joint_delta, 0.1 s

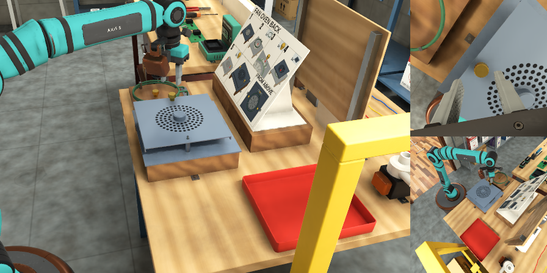R joints 4 8 82 0 89 153, 745 -42 1041, 2 0 -100, 39 -92 0, 44. Camera 26 -944 1649, 57 58 -59, 73 -68 3

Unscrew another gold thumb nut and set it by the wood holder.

R502503497495509527500
